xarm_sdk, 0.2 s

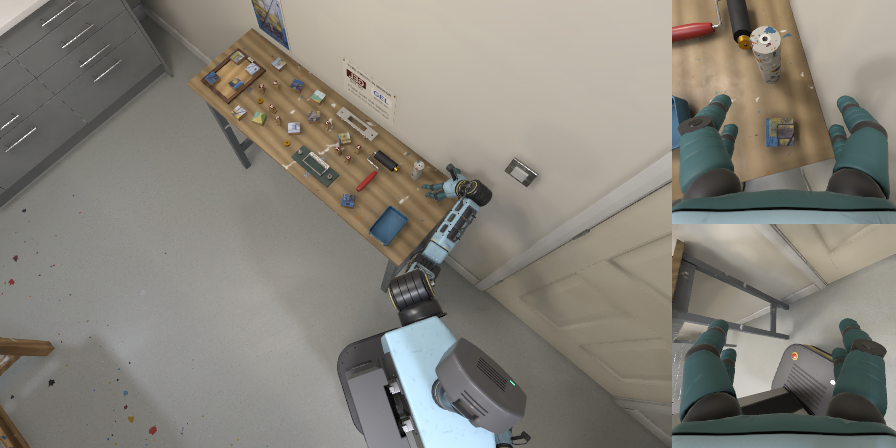R 301 -174 692, 33 77 -54, 36 -63 -69, 112, tips 19 -66 131, 19 66 131, -19 66 131, -19 -66 131. L 382 616 915, -15 61 -78, 97 25 1, 110, tips 19 63 131, 19 -63 131, -19 -63 131, -19 63 131. Base. Camera -111 115 2324, 5 32 -95, 95 -31 -5
right.set_servo_cartesian([300.9, -174.4, 691.5, -128.0, -29.2, -2.4])
right.set_gripper_position(850)
right.move_thumb(18.6, -65.9, 131.1)
right.move_index(18.6, 65.8, 131.2)
right.move_middle(-18.6, 65.8, 131.2)
right.move_ring(-18.6, -65.8, 131.2)
left.set_servo_cartesian([381.9, 616.4, 915.2, 179.3, -39.1, 104.9])
left.set_gripper_position(837)
left.move_thumb(18.6, 63.3, 130.8)
left.move_index(18.6, -62.9, 131.0)
left.move_middle(-18.6, -63.1, 130.8)
left.move_ring(-18.6, 63.3, 131.1)
base.move(0.0, 0.0, 0.0)

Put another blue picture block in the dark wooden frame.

right.set_servo_cartesian([300.8, -174.4, 691.6, -128.0, -29.2, -2.3])
right.move_thumb(18.6, -65.8, 131.2)
right.move_index(18.6, 65.7, 131.2)
right.move_middle(-18.6, 65.7, 131.2)
right.move_ring(-18.6, -65.7, 131.2)
left.set_servo_cartesian([380.6, 613.5, 914.2, 179.4, -39.1, 105.2])
left.set_gripper_position(839)
left.move_thumb(18.6, 63.9, 131.0)
left.move_index(18.6, -63.7, 130.8)
left.move_middle(-18.6, -63.6, 130.5)
left.move_ring(-18.6, 63.6, 130.5)
base.move(0.0, -0.1, 0.0)
